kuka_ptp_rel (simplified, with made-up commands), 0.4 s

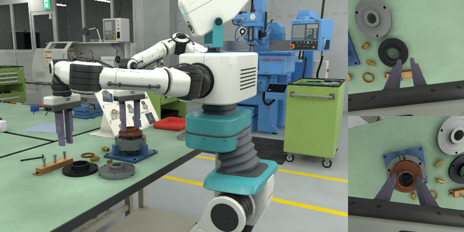R joints 115 0 -113 86 -62 71 -84, 422 49 923, 0 0 -100, 34 94 0, 53. L joints 101 60 -98 94 -84 91 -146, 480 352 928, 0 0 -100, -1 100 0, 25. Torso joints 323. Base. Camera -457 1191 1256, 49 -85 -20, -86 -50 0

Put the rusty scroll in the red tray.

R: PTP_REL {A1 2.91, A2 12.28, A3 -1.70, A4 7.99, A5 -0.76, A6 0.85, A7 -4.77}
R: GRIP(43.0)
L: PTP_REL {A1 0.13, A2 -0.03, A3 0.06, A4 -0.05, A5 0.08, A6 0.17, A7 -0.01}
SET_torso({t1 -1.4})
